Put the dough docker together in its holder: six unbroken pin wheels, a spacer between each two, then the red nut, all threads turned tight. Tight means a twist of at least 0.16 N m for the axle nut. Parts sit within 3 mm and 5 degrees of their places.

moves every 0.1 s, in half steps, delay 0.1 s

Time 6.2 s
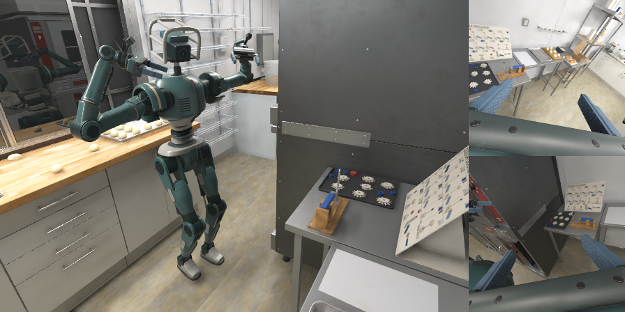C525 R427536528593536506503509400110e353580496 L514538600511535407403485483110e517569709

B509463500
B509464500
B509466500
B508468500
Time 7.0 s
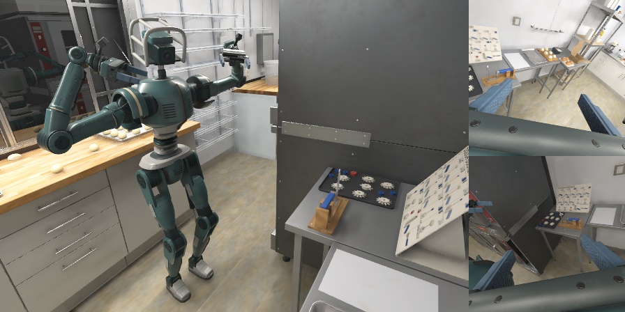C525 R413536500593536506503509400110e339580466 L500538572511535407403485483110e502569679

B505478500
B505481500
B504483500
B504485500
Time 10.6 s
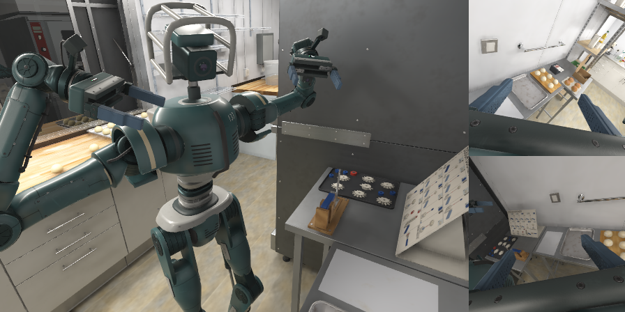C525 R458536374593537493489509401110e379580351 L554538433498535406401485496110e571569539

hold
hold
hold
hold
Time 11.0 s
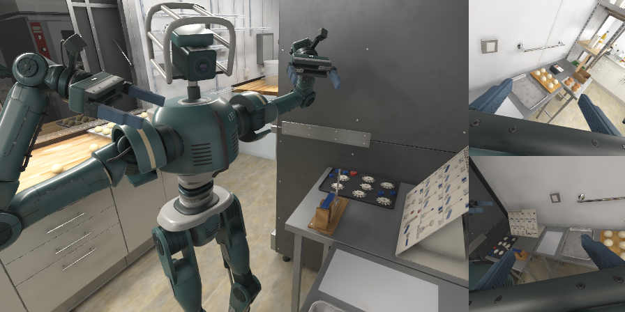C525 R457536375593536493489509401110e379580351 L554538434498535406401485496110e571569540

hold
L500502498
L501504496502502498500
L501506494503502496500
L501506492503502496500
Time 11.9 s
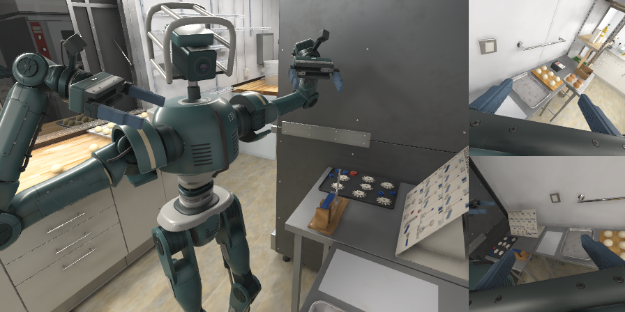C525 R457536375593536493489509401110e379580351 L555540431497538408401490499110e573569537

L506514489503506494500e518510479
L508514487503504494500e518512479
L510516488503504494500e516516479
Re500500502 L512516488501506494500e514522478
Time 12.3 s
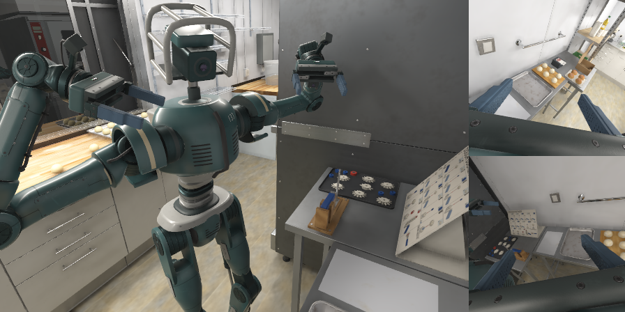C525 R457536375593536493489509401110e379580351 L556544428495541409400494503110e576571532

Re502500500 L516518489501506496500e514528478
L520522490501504496500e510532481
L522524492e508534479
L525526495500502498500e508544477
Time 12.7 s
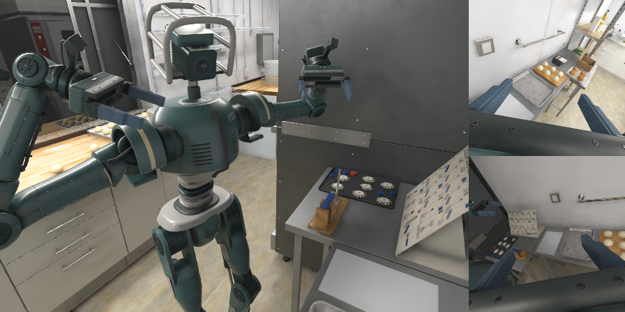C525 R458536375593536493489509401110e379580351 L560549426493541409400497507110e580579527

L531526498e503544482
L535530500500498502500e498550489
L540534503500496502500
L543540508500494502500
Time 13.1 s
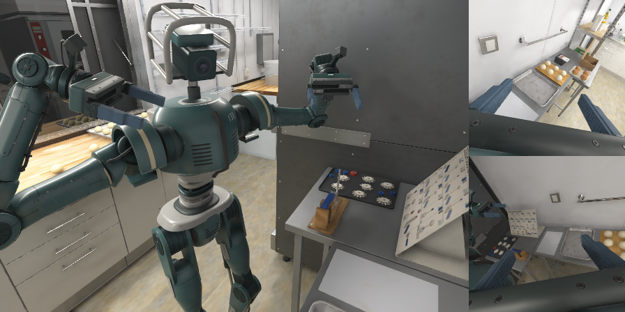C525 R457536375593536493489509401110e379580351 L568555426493541409400496506110e579590524

L548544513501490504500e481554503
L551548520503488505500e475552512
L554552526503486505500e469552514
L555558533505484507500e464552518
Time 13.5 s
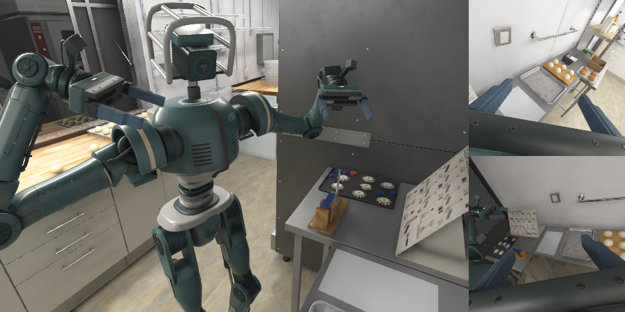C525 R457536375593536493489509401110e379580351 L577564429498542409400494500110e576599524

L556564539507482507500e459548523
L556566547507480505500e454544528
L552570557509480506500e447540533
L549570564513478507500e447534533
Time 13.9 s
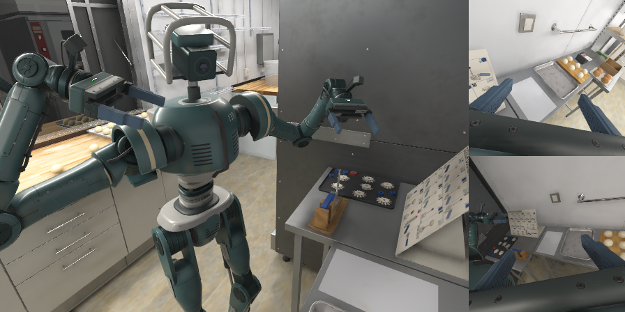C525 R457536375593536493489509401110e379580351 L590580440509546412402489484110e564613531

L544572569515478507500e445526532
L541572575517478505500e444520536
L534568580517476505500e442514538
L527564584517476505500e442508538
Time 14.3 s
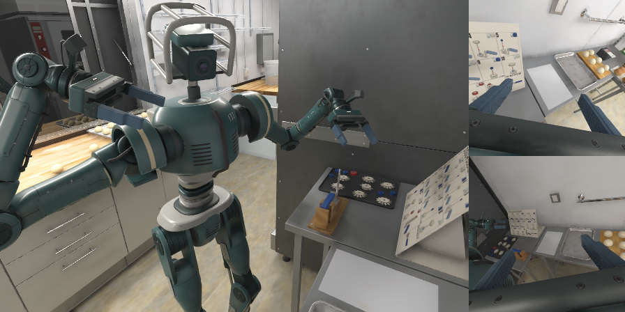C525 R458536375593536493489509401110e379580351 L599595456521557420407487466110e552618538

L522560588519478506500e442502536
L516554587522480504500e447496535
L510548585522480504500e449492533
L506542585520482504500e449492531
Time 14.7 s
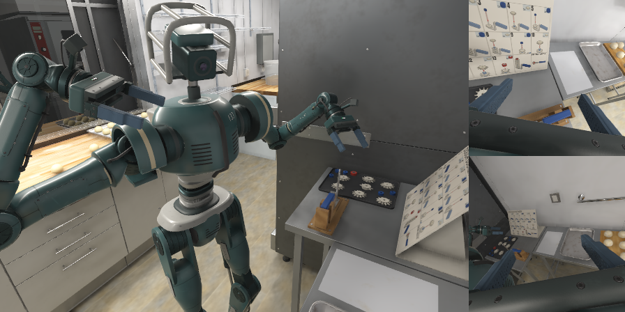C525 R458536375593536493489509401110e379580351 L603607475530568433414490451110e540618546

L503536580518484503500e454488528
L500530575518486503500e459486525
L497524569518486503500e463486522
L495518558516488503500e468486518
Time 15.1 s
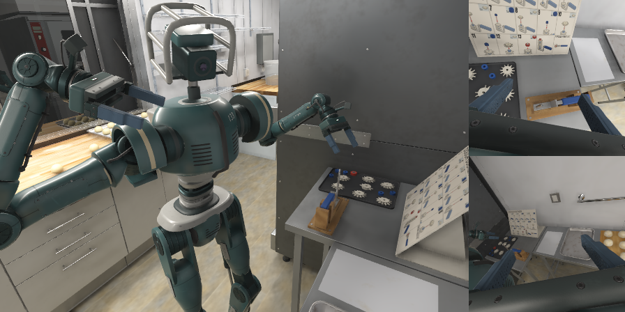C525 R457536375593536493489509401110e379580351 L603613492535577446420495440110e530615551

L495514550514490503500e473486515
L496512542510492502500e477488512
L496508532508494501500e484490509
L498504522506496501500e491494506
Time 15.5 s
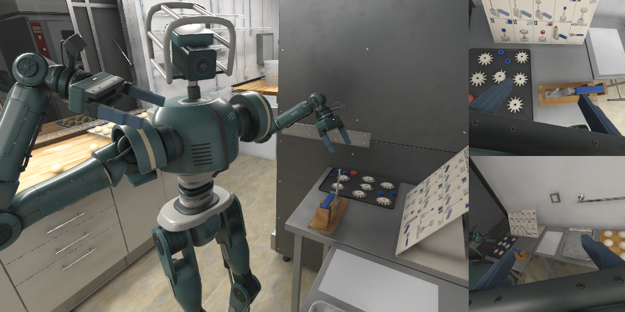C525 R457536375593536493489509401110e379580351 L602616501537581454423499436110e526613553

L498502512504498501500e495496503
hold
hold
L502504502500500500460
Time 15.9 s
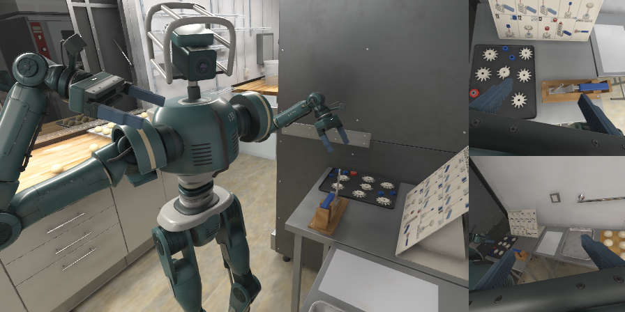C525 R457536375593536493489509401110e379580351 L601616503537582457424500435110e525612554

L507520507500494500460
L512540514500488500460
L516562521500480502460
L519576528502476502460
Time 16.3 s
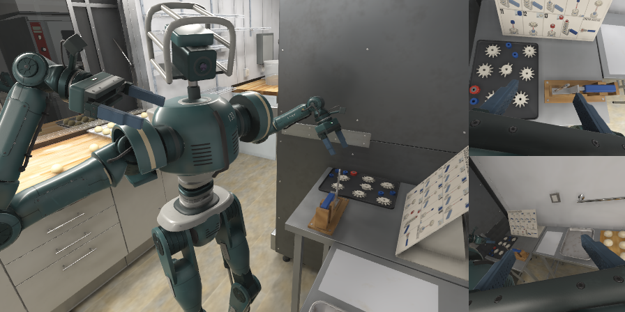C525 R457536375593536493489509401110e379580351 L604624506540582460430500428083e521615553

L523584531502474502467
L523588531502472502500
L522590533502472502500
L522590533502472500500
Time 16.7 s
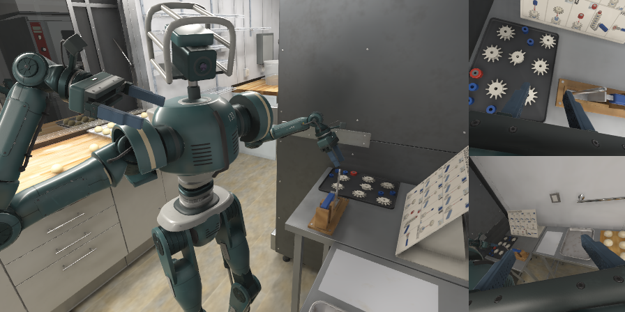C525 R457536375593536493489509401110e379580351 L608640511545583468443499418051e516619551

L522586533502472500500
L519578528502474502500
L514562523500480502500
L511544516500486500500
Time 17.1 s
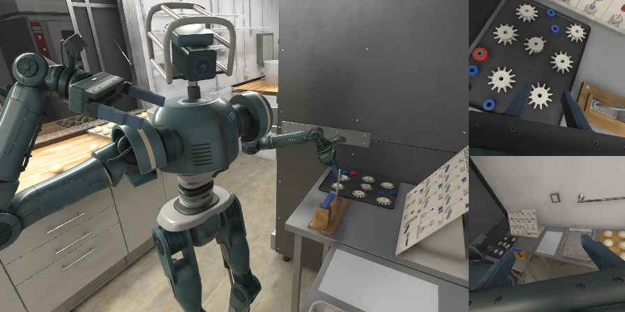C525 R458536375593536493489509401110e379580351 L613659518550584479461500408050e513625546

L504524509
L502506502
hold
hold
hold
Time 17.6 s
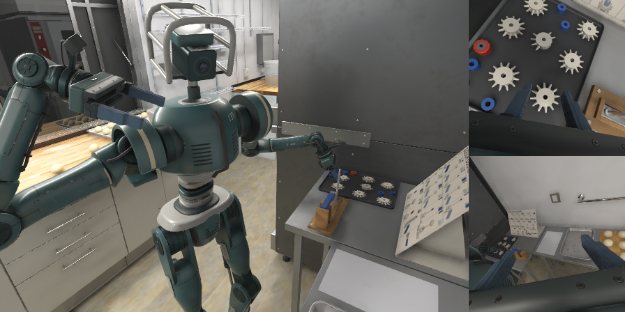C525 R457536375593536493489509401110e379580351 L613662519550584481464500407050e512626545

L498514498
L496526497
L498530498
L498524498
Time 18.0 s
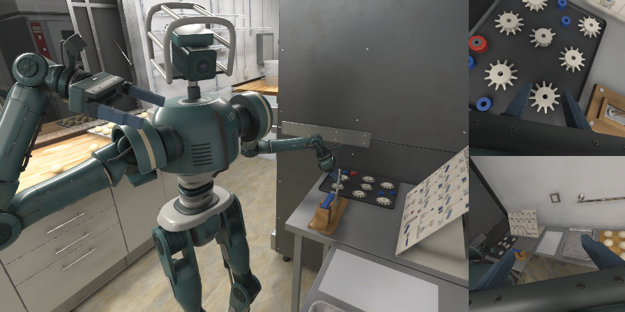C525 R457536375593536493489509401110e379580351 L613666519550584480464500407050e512627544

L500522500
L500520502
L500512500
hold
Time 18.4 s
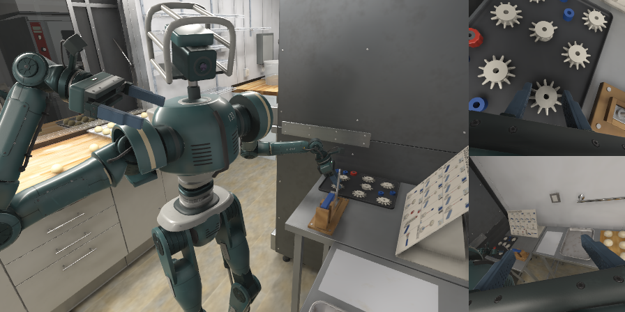C525 R457536375593536493489509401110e379580351 L613671519550584480464500407050e511628543

hold
L500500500500500500460
L500500500500500500460
L500500500500500500460
L500500500500500500463
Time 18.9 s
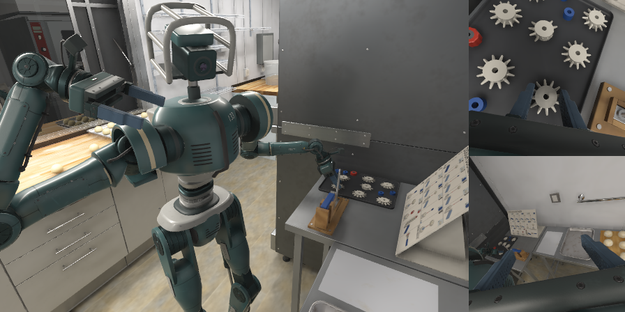C525 R457536375593536493489509401110e379580351 L613670519551584480464500407034e511628543

hold
hold
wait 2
L498478500
L498454498
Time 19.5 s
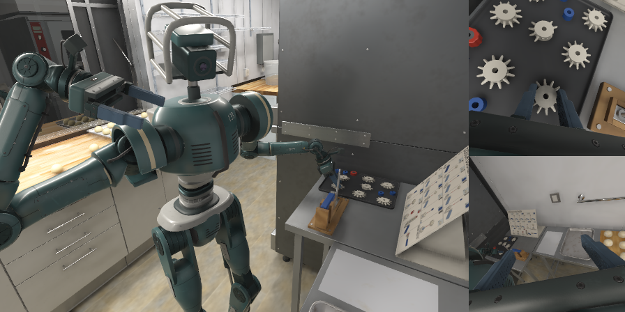C525 R457536375593536493489509401110e379580351 L613670519550584480464500407033e511628543

L496430487500508500500
L491416474500516500500
L486410465500520500500
L483412458500522500500
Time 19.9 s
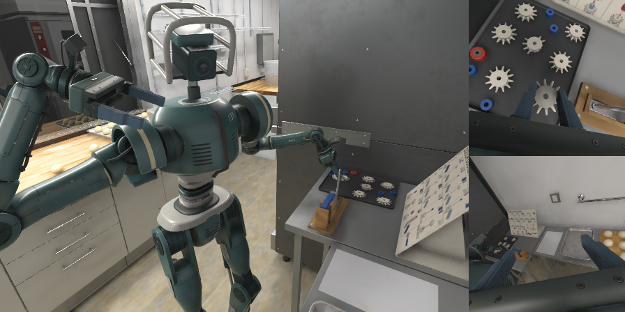C525 R457536375593536493489509401110e379580351 L611654515549584477457500410033e513624546

L481412458500524500500
L482412456500526500500
L482414454500526500500
L479420449500526500500
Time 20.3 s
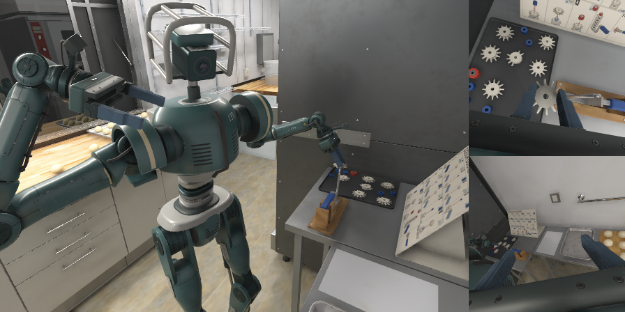C525 R457536375593536493489509401110e379580351 L607633505544584468440500420033e521617552

L473446438500528500500
L471472427500528502500
L475494438500520502500
L482506456500514500500
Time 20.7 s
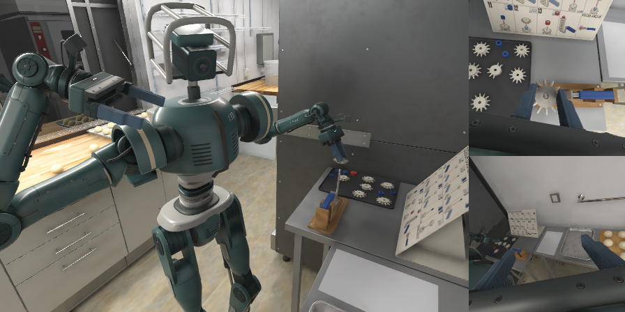C525 R457536375593536493489509401110e379580351 L602625492537584461427500431033e527614552

L490512476
L496514489
L499512496
L500508500
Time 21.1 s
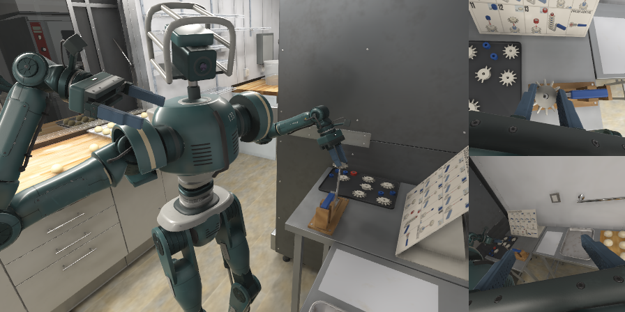C525 R457536375593536493489509401110e379580351 L600628488535584459425500434033e527615552

L500506500
hold
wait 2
L500502500
L500506502
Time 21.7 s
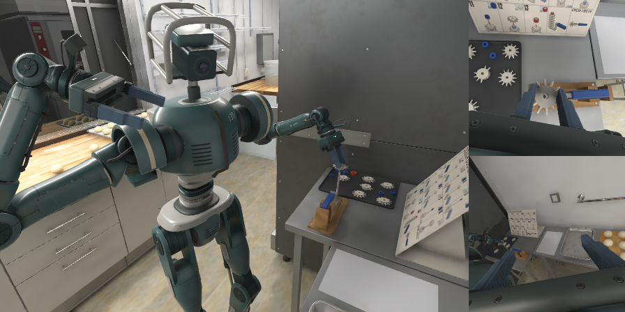C525 R457536375593536493489509401110e379580351 L600629488536584459425500434033e527615552

L500508502
L500510500
L500510500
L500510500
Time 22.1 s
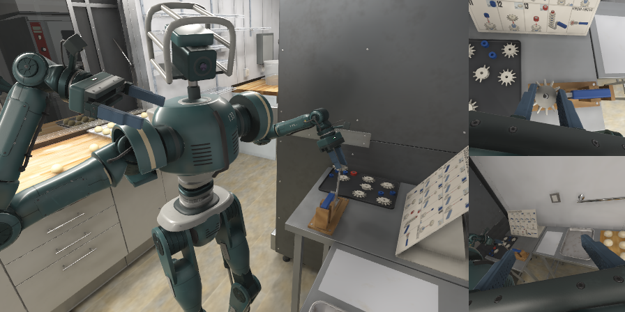C525 R457536375593536493489509401110e379580351 L600631488535584459425500434033e526615552

L500510500
L500510500
L500508500
hold
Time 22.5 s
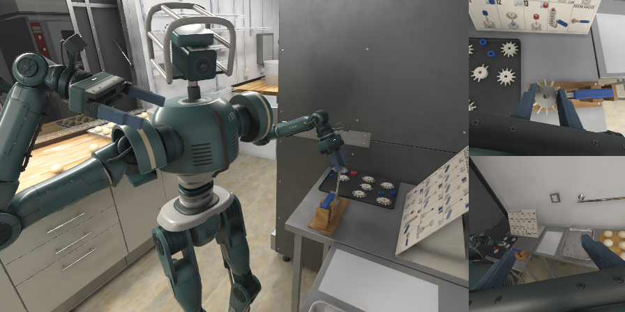C525 R457536375593536493489509401110e379580351 L600633488536584459425500434033e525616552

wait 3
L502500500
L502502500
L500504500
L500506500
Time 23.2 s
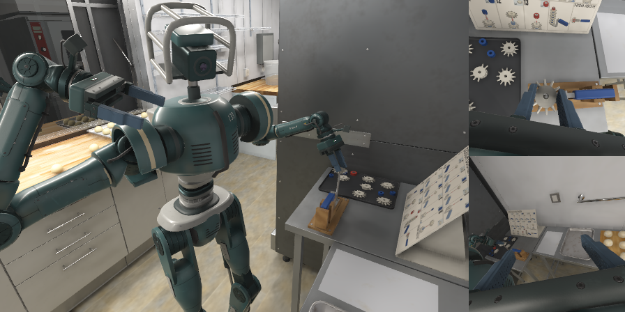C525 R457536375593536493489509401110e379580351 L600634488536584459425500434033e525616552

L500508500
hold
L500504500
hold
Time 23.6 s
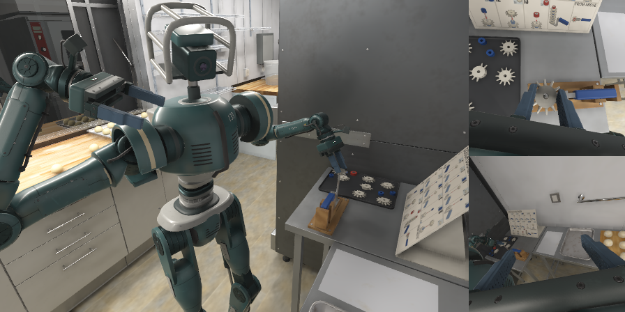C525 R457536375593536493489509401110e379580351 L600635488536584459425500434033e524616551

hold
hold
L500520500
L500544500
L500562500
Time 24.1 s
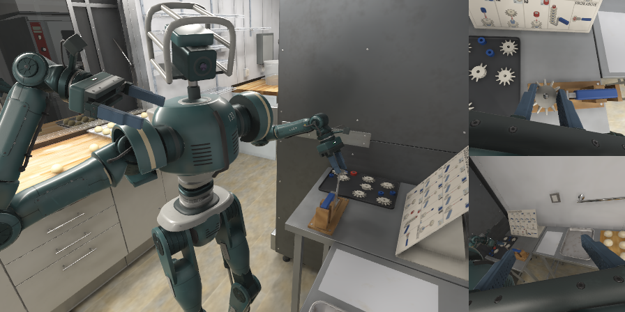C525 R457536375593536493489509401110e379580351 L600637488536584460425500434033e524617551

L502572502
L502578502
L500576500
L502570500
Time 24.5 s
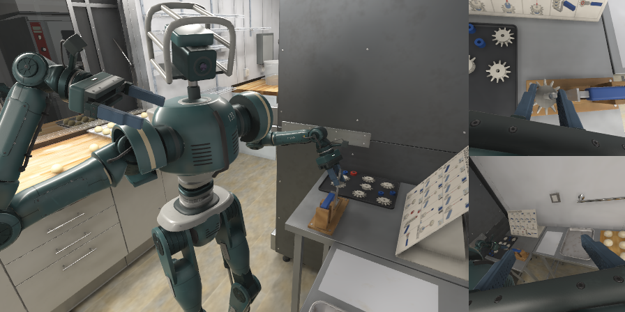C525 R457536375593536493489509401110e379580351 L600651488535584459424500435033e518620549

L502560500
L500542500
L500528502
L502514500
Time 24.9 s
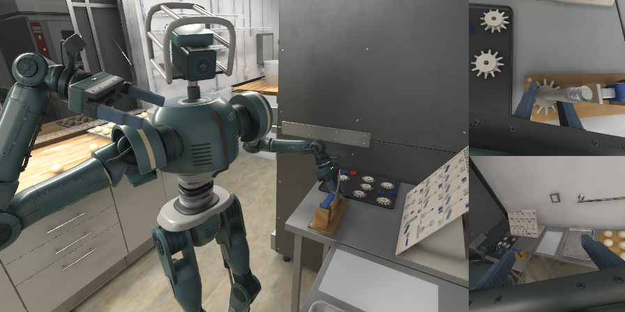C525 R457536375593536493489509401110e379580351 L600664488535584459424500435033e515623547

hold
hold
hold
L500500500500500500514
hold
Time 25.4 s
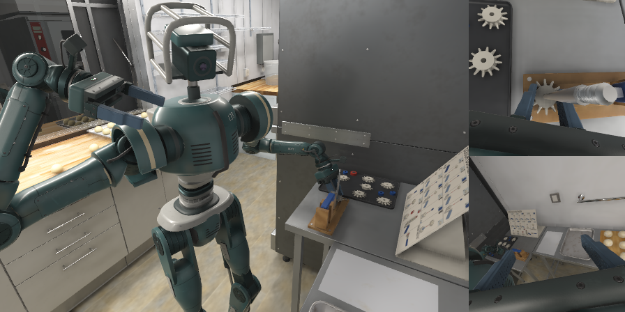C525 R457536375593536493489509401110e379580351 L600666488535584459424500435033e515624547

hold
hold
L495486505
L487464514
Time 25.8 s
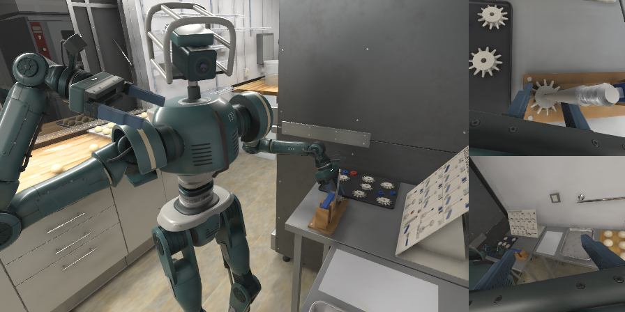C525 R457536375593536493489509401110e379580351 L600666488535584459424500435047e515624547

L480442529
L478424541
L496432556498494500488
L527462572498482498500
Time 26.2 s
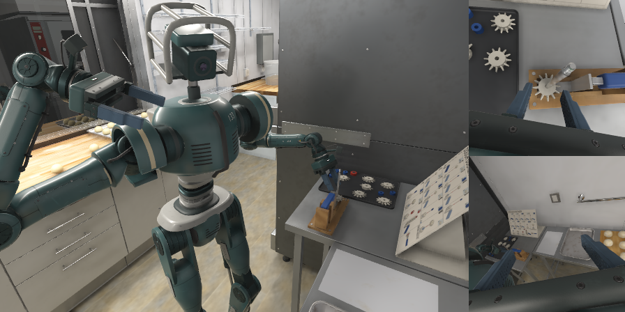C525 R457536375593536493489509401110e379580351 L596652495536584459425500434047e510618552

L563494567498472498500
L592514540498472498500
L608524512498474498500
L611526492498476498500
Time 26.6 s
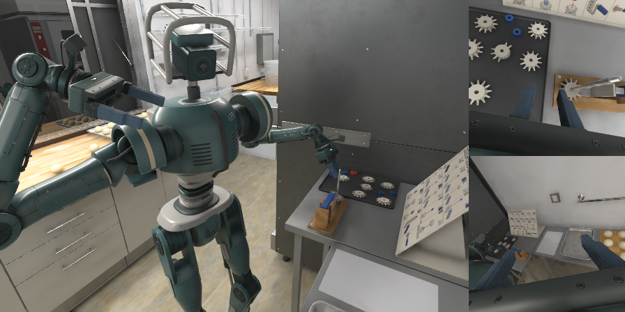C525 R457536375593536493489509401110e379580351 L611652506544583466438500422035e520619550

L609526484498476498500
L609526482498476498500
L608526480498476498500
L606524479500476498500
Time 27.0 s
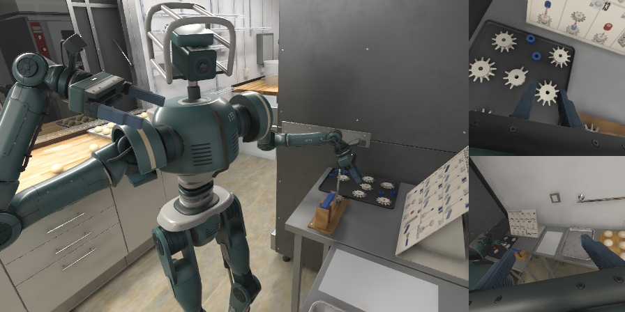C525 R457536375593536493489509401110e379580351 L634658503550582472452499412035e539621543

L593520483501478496500e572504454
L571516489501484496500
L544510492500490498500
hold
